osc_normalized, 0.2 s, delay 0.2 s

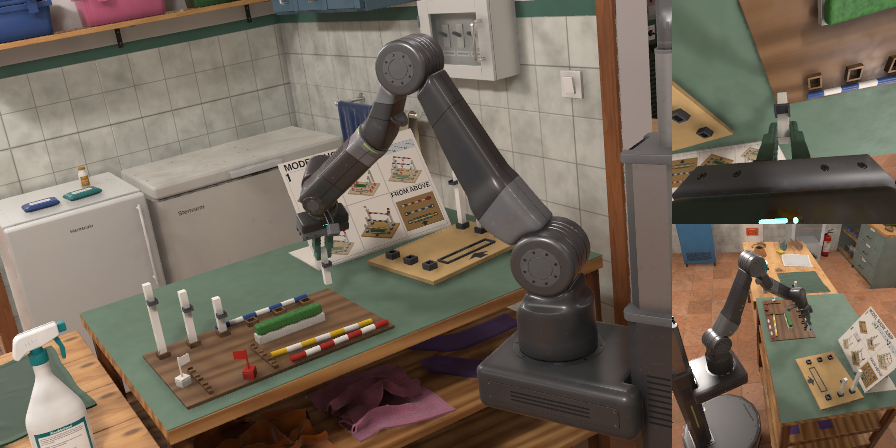R 652 -35 119, 36 -21 -91, 51 86 0, 15. Base. Camera -603 1297 763, 64 -71 -30, -77 -62 -16

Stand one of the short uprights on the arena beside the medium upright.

[-0.128, -0.270, 0.018, -0.007, -0.006, -0.195, 1.00, 0.000, 0.000, 0.000]
